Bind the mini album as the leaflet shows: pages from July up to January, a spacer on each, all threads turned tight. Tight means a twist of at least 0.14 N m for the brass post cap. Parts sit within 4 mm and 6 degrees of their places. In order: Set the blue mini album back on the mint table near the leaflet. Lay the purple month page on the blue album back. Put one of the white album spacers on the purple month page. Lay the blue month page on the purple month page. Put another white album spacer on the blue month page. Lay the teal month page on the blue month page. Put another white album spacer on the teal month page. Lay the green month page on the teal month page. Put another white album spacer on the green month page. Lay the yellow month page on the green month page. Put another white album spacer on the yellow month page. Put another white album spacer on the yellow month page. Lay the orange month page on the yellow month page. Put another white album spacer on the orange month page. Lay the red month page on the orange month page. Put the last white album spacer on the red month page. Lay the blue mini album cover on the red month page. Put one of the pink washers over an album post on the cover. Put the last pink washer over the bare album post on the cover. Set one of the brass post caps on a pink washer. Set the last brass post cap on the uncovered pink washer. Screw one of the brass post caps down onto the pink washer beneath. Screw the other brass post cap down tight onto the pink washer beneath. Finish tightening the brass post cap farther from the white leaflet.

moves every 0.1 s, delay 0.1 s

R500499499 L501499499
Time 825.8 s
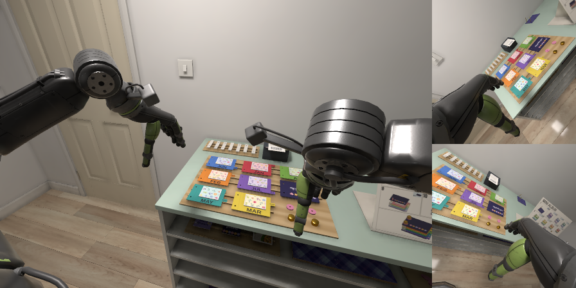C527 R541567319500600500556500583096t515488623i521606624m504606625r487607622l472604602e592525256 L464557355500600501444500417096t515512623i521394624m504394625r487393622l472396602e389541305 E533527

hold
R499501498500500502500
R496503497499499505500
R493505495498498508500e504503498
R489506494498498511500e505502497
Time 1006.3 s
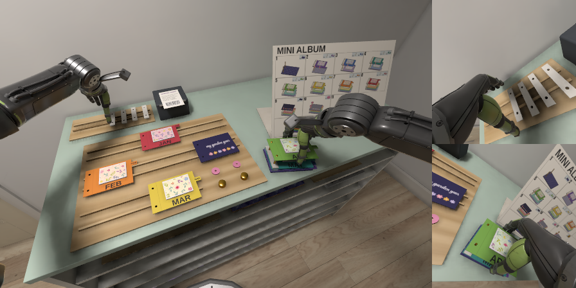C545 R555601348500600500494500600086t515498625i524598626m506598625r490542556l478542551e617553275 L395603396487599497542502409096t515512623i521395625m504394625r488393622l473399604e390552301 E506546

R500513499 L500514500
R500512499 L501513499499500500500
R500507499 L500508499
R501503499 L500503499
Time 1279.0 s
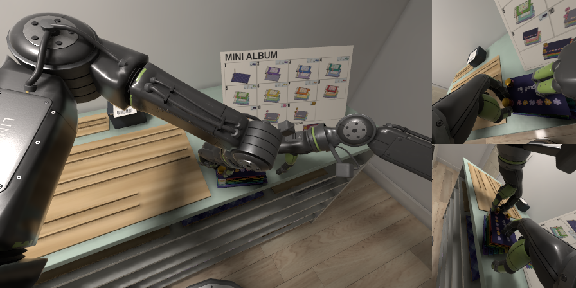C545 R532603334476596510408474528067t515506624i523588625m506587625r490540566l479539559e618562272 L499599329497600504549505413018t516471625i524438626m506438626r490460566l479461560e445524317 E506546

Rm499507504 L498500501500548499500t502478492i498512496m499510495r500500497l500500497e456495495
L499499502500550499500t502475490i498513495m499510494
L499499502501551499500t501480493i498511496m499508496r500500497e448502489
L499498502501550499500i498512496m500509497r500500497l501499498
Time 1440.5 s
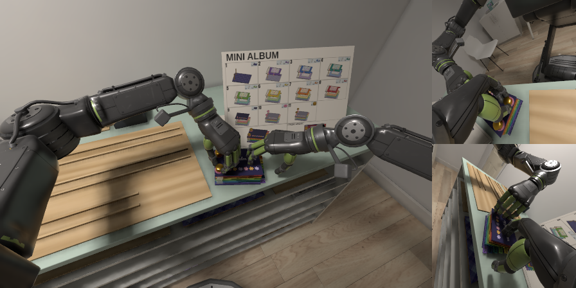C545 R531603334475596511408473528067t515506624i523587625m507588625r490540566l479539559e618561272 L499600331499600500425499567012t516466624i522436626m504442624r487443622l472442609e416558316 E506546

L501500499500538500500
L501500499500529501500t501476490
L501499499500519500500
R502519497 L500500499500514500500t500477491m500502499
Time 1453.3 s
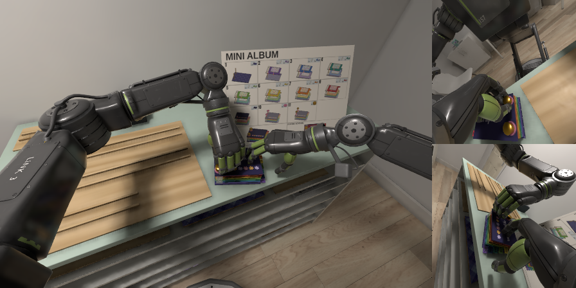C545 R531603334475596510408473528067t515506624i523588625m506588625r490540566l479539559e618561272 L499600331499600500467499594010t517465623i520435626m504445623r487444622l472442609e431557320 E506546

L499501498500509500500
hold
Lt497472488m500501500
hold
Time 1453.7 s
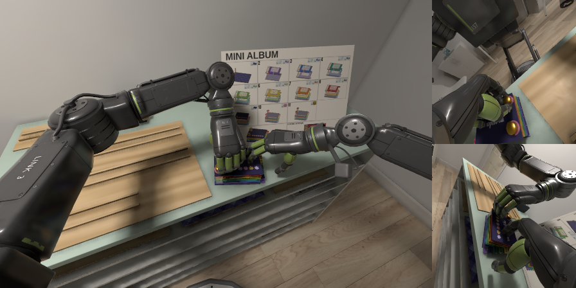C545 R531603334475596510408473528067t515506624i523588625m506588625r490540566l479539559e618561272 L499600331499600501479499598010t517465623i519435626m504446623r487444622l472442609e434557321 E506546

hold
Lt504481492i501517494m500499500
L497500499t508499500i500504499
Rm500485501 L496500500500500501500t508511504i499494501m500501499r500499500l500499500
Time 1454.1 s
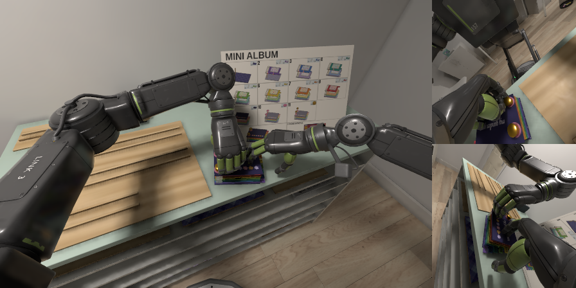C545 R531603334475596511408473528068t515506624i523588625m506589626r490540566l479539559e618561272 L499600331499600500480500598000t505455619i520440624m504444624r487444622l472442609e434557321 E506546

Lt508512503i499492501m500499499r500496500l500496500
Rm500484500 L495501501t508512503i499490501m500496500r500494500l500494500
L495501501500499500500t510515502i501493500m500488501r500491500l499489500
L497501500500495500500t510512502i501498500m500489502r500490500l501492500
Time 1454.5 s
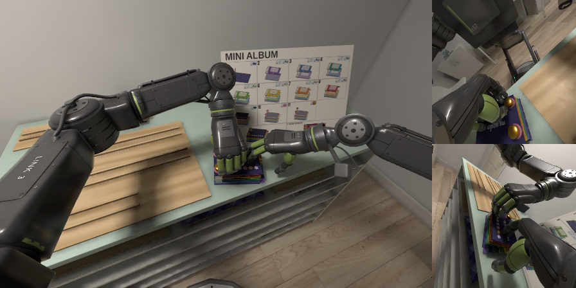C545 R531603334475596511408473528068t515506624i523588625m506589625r490540566l479539559e618561272 L499600330499600500480499598015t508468623i519433625m504443623r487441622l472438610e433557321 E506546

L499500500500488500500t508509501i502501500m500491501l500493500
Rm499486501 L500500501500473500500t502501501m500496501e475501496
L500500501500459501500t498497500
L499499501499452501500
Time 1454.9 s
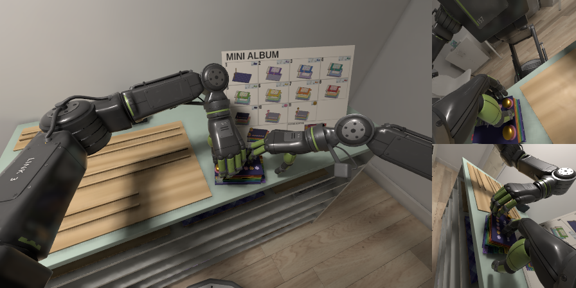C545 R531603334475596510408473528067t515506624i523588625m506587625r490540566l479539559e618561272 L499601330499600500460499592033t518479624i521431625m504432625r487431622l472429610e428558320 E506546

L499499501499451500500e458498487
L500500501500451500500
Rm500487502 L500500501500454500500
L500499500499472499500
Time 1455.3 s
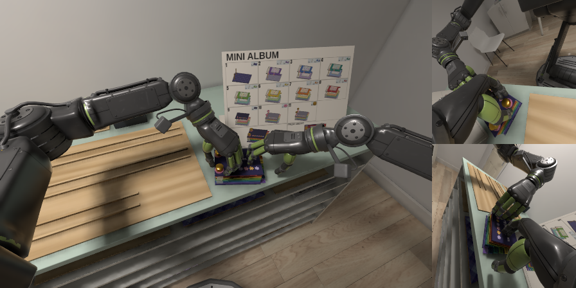C545 R531603334475596510408473528067t515506624i523588625m506587625r490540566l479539559e618561272 L499601330498600500409499542029t515476624i521431625m504431625r487431622l472429610e411557315 E506546

L501499500499490499500e493494497
hold
hold
L498500504t500495500i500505500m500505500r500505500l500505500
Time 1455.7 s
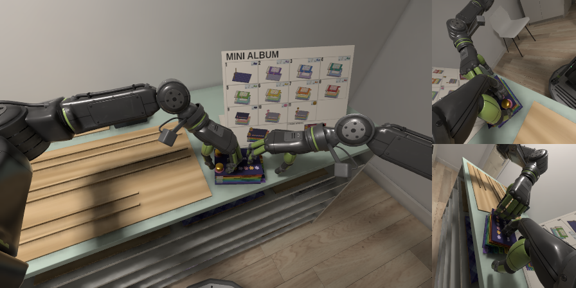C545 R531603334475596510408473528067t515506624i523588625m506588625r490540566l479539559e618561272 L499600330500600499402500518029t515476624i521431625m504431625r487431622l472429610e405554312 E506546

L496500506
L497500505i500505500m500505500r500505500l500506500
Lt500496500m500505500r500506500l500506500
L500500502500501501500t500496500i500501500m500505500r500505500l500506500
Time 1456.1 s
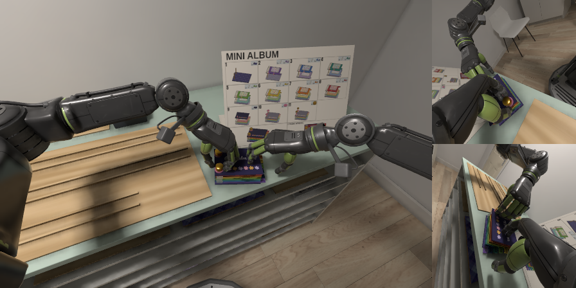C545 R531603334475596510408473528067t515506624i523588625m506588625r490540566l479539559e618561272 L498600331500600499402500518021t515471624i521435626m504436625r487435622l472434610e405555312 E506546

L500500502500503500500m500505500r500506500l501506500
L500500501500507500500t500496500m500505500r500505500
Rm500487501 L500501501500511500500t500494498i500506498m500502499
L501501501500515500500t502479492i499515495m500505497
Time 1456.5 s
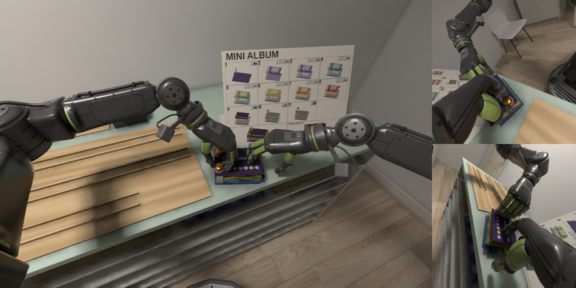C545 R531603334475596511408473528067t515506624i523588625m506588625r490540566l479539559e618561272 L498600332499600499403500523016t515468624i521434626m504441626r487442622l473441610e406555313 E506546

L500500501500517500500t503472488i499519494m500506496
L500500501500517500500i499518494
Rm500487502 L501500500500516499500i499520494m501506498l500501500
L501500499500512500500t502471487i499523492m501506498
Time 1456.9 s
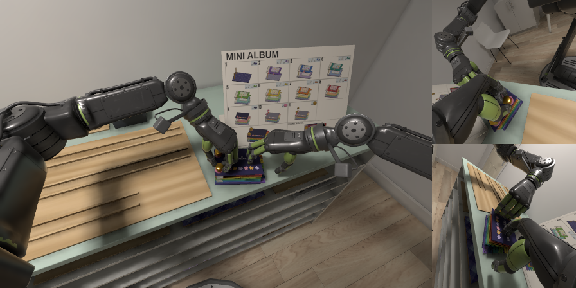C545 R531603334475596510408473528067t515506624i523588625m506588625r490540566l479539559e618561272 L498600332499600499411499545011t517465623i521434626m504443624r487444622l473441610e411557315 E506546

L501500499500508500500t501467484i499525491
L501500499500507500500t501465482i499527489m500506497
L500500499500506500500t501467483i499526490
L500501499500506500500t500468484i499525490m501504498
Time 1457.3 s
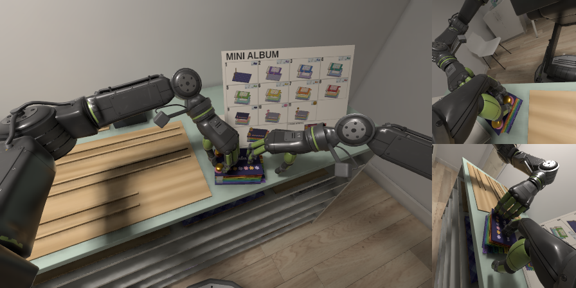C545 R531603334475596510408473528067t515506624i523588625m507588625r490540566l479539559e618561272 L498600332499600500418500558010t518464624i521434626m504445624r487444622l473442610e414558316 E506546

L501501499500506500500t500470485m501504498
L501500499500506500500t499472487i498524491e505497502
L501500499500506500500t499473487m500503499
L501500499499506500500t498473488i498523491
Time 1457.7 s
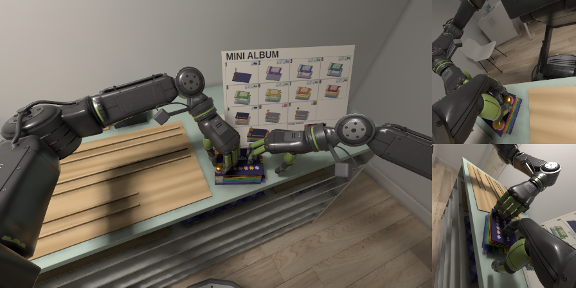C545 R531603334475596510408473528067t515506624i523588625m507588625r490540566l479539559e618561272 L498600332499600500424500565009t518464623i522434626m504445624r487444622l473442610e416558317 E506546

L501500499499505500500t498474488m501502499
L501500499500505500500
L501500499500506500500t497475488
L501500498500506500500
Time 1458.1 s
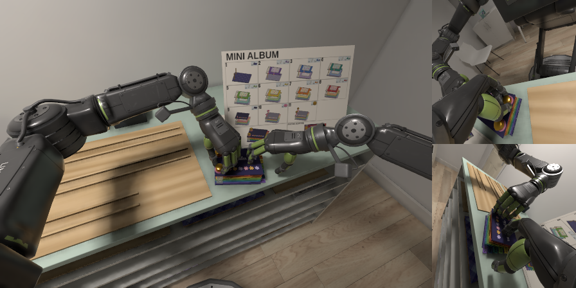C545 R531603334475596510408473528067t515506624i523588625m507588625r490540566l479539559e618561272 L498601332499600500429500570009t518464623i521434626m504445624r487444622l473442610e419558317 E506546

Rm499487503 L500500498500506500500
L499499498500506501500t506474489i499525491m500502500r500503500l500502500
L498499499500506501500
Rm499486502 L496499500500506500500t512477490i499519493m500505498
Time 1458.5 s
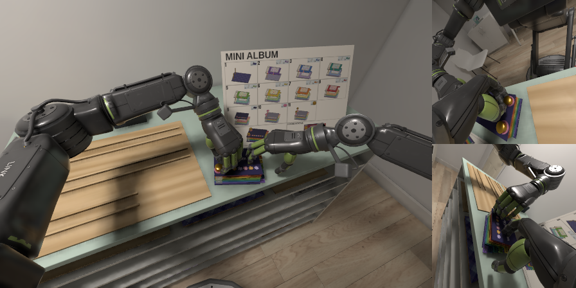C545 R531603334475596510408473528068t515506624i523588625m507589626r490540566l479539559e618561272 L499601331499600500436500577000t506457620i521438625m505446623r487444622l473443610e421558318 E506546

Rm499484501 L495500501500506500500t511485493m500509496r500502500l500502500
Rm499482500 L496500502500510500500t507492497i499509497m500511496r500502500l500502500
Rm500482499 L497501503500514501500t507495499i500507498l500502500
Rm500482499 L497501503500516501500t507498500i500506498m500510496
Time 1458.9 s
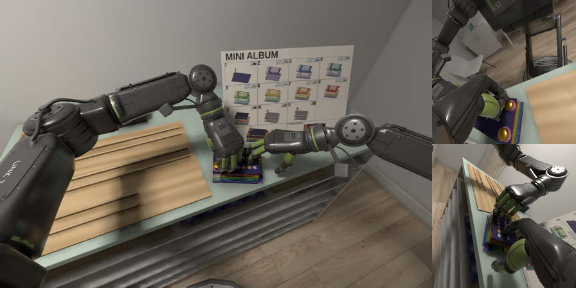C545 R531603334475596511408472528069t515506624i523588625m506591626r490540566l479539559e618561272 L499601331500600500446500584000t510447617i521447623m504441626r487447622l473445610e424558319 E506546

L497501503501517501500t507500501i500505498m500509496r500502500l500502500e515495503
Rm500481499 L497502503501517500500t506503502i499504499m501508497
Ri501500500m500480499 L497502503500515500500t506505503i499502499m501507497
L496502503500509501500t505506504i500502500m501507498
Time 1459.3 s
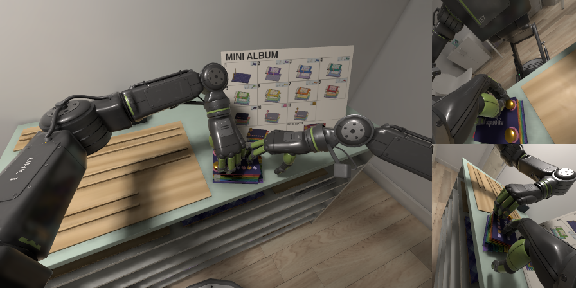C545 R531603334475596510408473528069t515506624i523588625m506591625r490540566l479539559e618561273 L499600331500600500469500595000t510448618i521446624m503442626r487450622l472447610e431557321 E506546

Rm500479499 L496503503501504501500t505508504i500501500m500506498
R502519498 Li500501500
Rm501479499 Lt505509504r500501500l500501500
Rm501478499 L497503504t505510504i500501500
